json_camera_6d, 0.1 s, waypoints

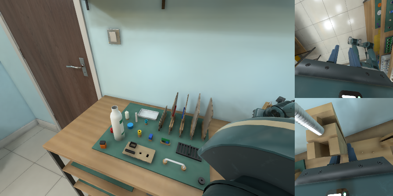R 595 125 682, 29 37 88, 88 26 -40, 22. L -447 253 53, 0 84 54, 78 -34 53, 31. Base. Head -39 33. Camera 575, 0 -84 -54
{"right": {"position": [0.595, 0.125, 0.682], "rotation": [0.372, -0.893, 0.251, 0.882, 0.257, -0.395], "gripper": 0.022}, "left": {"position": [-0.447, 0.253, 0.053], "rotation": [-0.630, -0.424, 0.651, 0.777, -0.339, 0.531], "gripper": 0.031}, "base": [0.000, 0.000, 0.000], "head": [-0.681, 0.576]}

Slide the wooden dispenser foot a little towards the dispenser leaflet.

{"right": {"position": [0.590, 0.128, 0.676], "rotation": [0.354, -0.899, 0.259, 0.894, 0.244, -0.376], "gripper": 0.000}, "left": {"position": [-0.448, 0.254, 0.054], "rotation": [-0.629, -0.423, 0.652, 0.777, -0.343, 0.527], "gripper": 0.031}, "base": [0.000, 0.000, 0.001], "head": [-0.668, 0.560]}
